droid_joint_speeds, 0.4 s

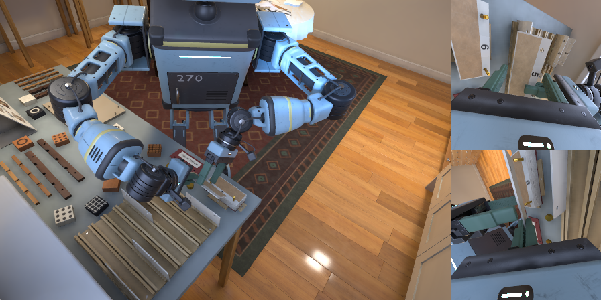R joints 111 25 -102 72 -38 79 -9, 486 -54 118, -54 54 -64, 45 -46 -77, 2. L joints 110 29 -97 116 50 -56 -36, 497 -10 119, 46 -46 -77, 53 -55 64, 73. Torso joints 423. Base. Camera 993 -70 767, -69 14 -71, 12 99 8

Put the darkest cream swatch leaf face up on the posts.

[0.00, 0.00, 0.00, 0.00, 0.00, 0.00, 0.00, 1.00, -0.02, -0.03, -0.01, -0.04, -0.03, 0.01, 0.00, 0.52, 0.000, 0.000, 0.000, 0.000]
